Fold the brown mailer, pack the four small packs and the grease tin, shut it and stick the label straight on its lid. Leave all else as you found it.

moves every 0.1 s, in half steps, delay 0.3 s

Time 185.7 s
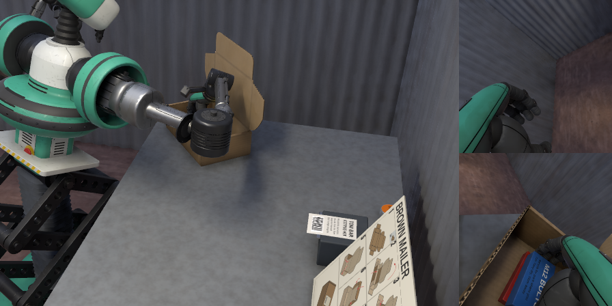C532 R487727656500600500452500588094t515492624i521601625m504601625r487601621l472601604e499675553 L387699753507598521406514469040t515481625i521425625m504426625r488425621l472423609e318719707

hold
R499476498
R499452498
R499440498
R500438497
R504430495
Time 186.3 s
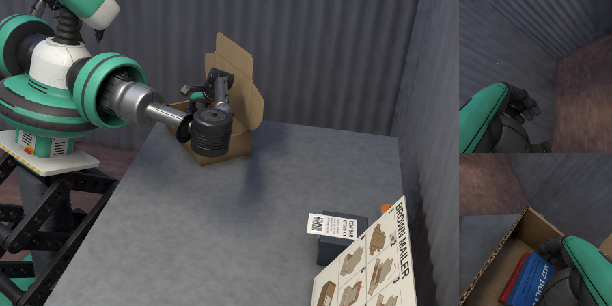C532 R487725656500600500452500588094t515492624i521601625m504601625r487602621l472599605e499674552 L387699753507598521406514469040t515481625i521425625m504426625r488425621l472423609e318719707

R509430486t500505500i500496500m500497500r500497500l500497501
R530454446503504498500t500507500i500494500m500495500r500495500l500495502
R552484405506508495500t500507500i500494500m500495500r500495500l500495502e420444407
R561498383506508495500t500506500i500494500m500495500r500494500e399446403
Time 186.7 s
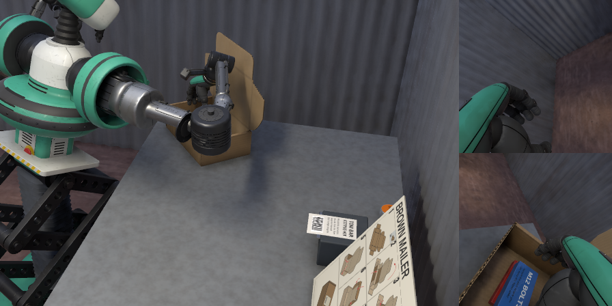C532 R487711655500600500453500588094t515492624i521601625m504601625r487602621l472599605e499673552 L387699753507598521406514469040t515481625i521425625m504426625r488425621l472423609e318719707

R564498381508508494500t500503500i500499500m500499500r500495500e397460420
R565500383506508495500t500509501i500496501m500498501
R565500383506508495500t500501500i500499500m500497500
R566502380506508495500
